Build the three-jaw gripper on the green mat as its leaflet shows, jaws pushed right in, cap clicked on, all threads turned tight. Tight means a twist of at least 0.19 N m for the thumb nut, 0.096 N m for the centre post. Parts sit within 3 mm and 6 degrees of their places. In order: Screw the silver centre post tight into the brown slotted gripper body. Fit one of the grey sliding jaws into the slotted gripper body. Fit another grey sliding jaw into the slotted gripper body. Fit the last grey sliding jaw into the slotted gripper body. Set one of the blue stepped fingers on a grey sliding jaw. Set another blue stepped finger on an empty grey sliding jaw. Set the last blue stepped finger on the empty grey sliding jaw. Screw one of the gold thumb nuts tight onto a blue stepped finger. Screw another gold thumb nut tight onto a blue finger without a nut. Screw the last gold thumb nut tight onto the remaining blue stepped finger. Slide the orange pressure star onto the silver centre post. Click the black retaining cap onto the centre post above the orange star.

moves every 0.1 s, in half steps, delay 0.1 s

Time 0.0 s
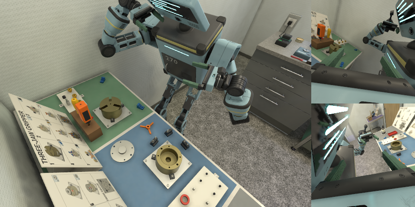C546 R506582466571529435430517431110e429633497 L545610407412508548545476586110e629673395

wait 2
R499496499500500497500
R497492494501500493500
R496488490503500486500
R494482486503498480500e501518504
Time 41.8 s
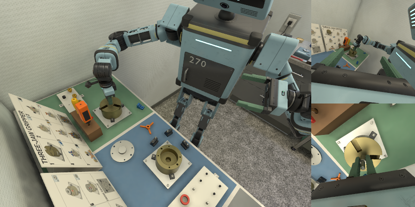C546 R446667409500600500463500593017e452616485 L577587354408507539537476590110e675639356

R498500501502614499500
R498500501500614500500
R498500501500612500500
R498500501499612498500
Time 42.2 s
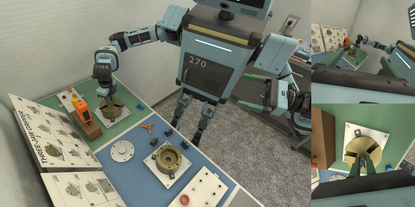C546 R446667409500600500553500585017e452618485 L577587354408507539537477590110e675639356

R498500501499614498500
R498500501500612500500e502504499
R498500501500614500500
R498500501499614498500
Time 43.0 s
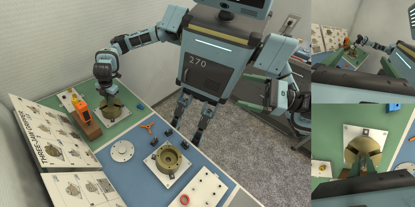C546 R446667409500600500579500438017e454622485 L577587354408507539537476590110e675639356

R501500502500614497500e503508497
R501500502500614497500
R501500502502612499500
R501500502502610499500
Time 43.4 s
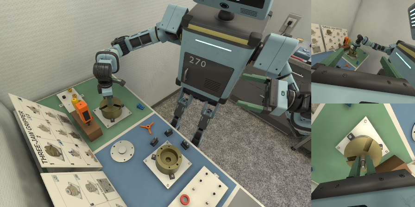C546 R446667409500600500516500401017e455624484 L577587354408507539537476590110e675639356

R501500502499612498500
R501500502500612500500
R501500502502614499500
R501500502499604498500e507512496
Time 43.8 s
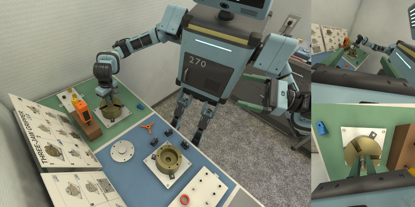C546 R446667409500600500438500421017e456628483 L577587354408507539537476590110e675639356

R501500502500566500500
hold
hold
hold
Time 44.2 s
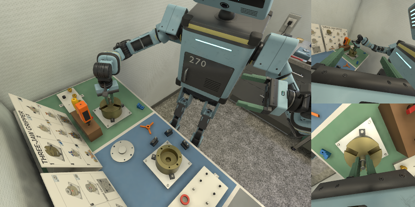C546 R446667409500600500408500461017e458629483 L577587354408507539537477590110e675639356

R500500500500500500500
hold
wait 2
R501500502500452500510
R501500502500406500508
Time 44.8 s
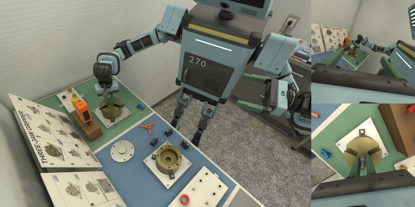C546 R446667409500600500413500450018e457629483 L577587354408507539537476590110e675639356

R501500502500388500500
R500498500500388500500
R499498498500388500500
R500500500500388500500
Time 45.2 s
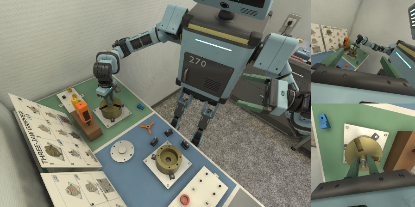C546 R446667409500600500469500405025e456626484 L577587354408507539537477590110e675639356

R498500501500386500500
R500500500500386500500
R499500498498388501500
R500500500498388501500
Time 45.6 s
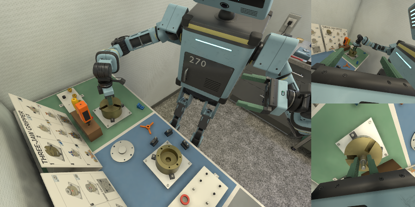C546 R446667409500600500550500413025e455623484 L577587354408507539537477590110e675639356

R500500500500388500500
R500498500500386500500e493482501
R500500500500386500500
R500500500500388500500
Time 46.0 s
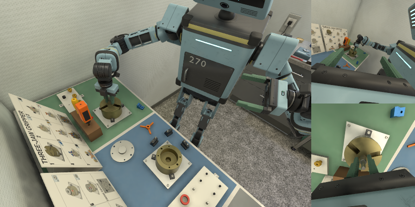C546 R446667409500600500598500479025e453620485 L577587354408507539537476590110e675639356

R500500500500388500500
R498500501498388501500
R498500501498388501500
R500500500501386502500
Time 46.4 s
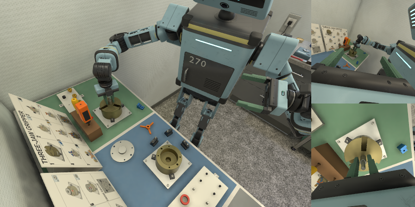C546 R446667409501600500575500566025e452618486 L577587354408507539537477590110e675639356

R502498499501388502500
R502500499500388500500
R500500500500388500500
R498500501498386501500
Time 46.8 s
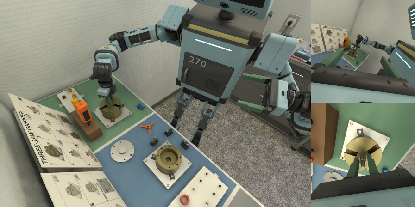C546 R446667409500600500511500599025e452616485 L577587354408507539537477590110e675639356

R499500498498388501500
R500500500500388500500e496486501
R500500500500388500500
R498498501500396500500
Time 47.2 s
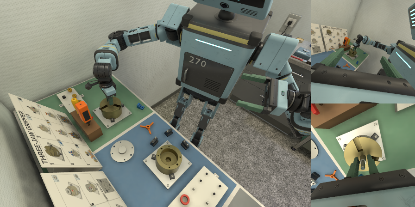C546 R446667409500600500434500575025e451615485 L577587354408507539537476590110e675639356

R500500500500434500500
hold
hold
hold
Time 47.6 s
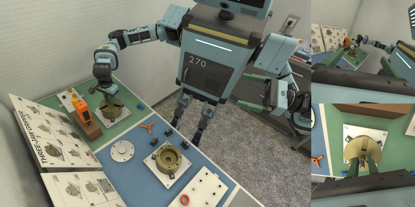C546 R446667409501600500410500543025e451613485 L577587354408507539537477590110e675639356

R500500500500544500485
R500500500500588500500
R500500500500608500500
R498500501500608500500
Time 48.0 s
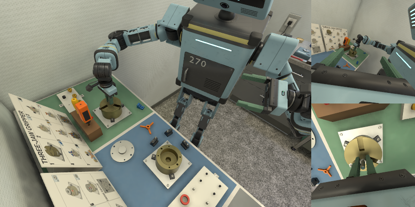C546 R446667409500600500435500576017e451614485 L577587354408507539537477590110e675639356

R498500501500610500500
R498500501500608500493e502502499
R498500501500608500500
R498500501500608500500
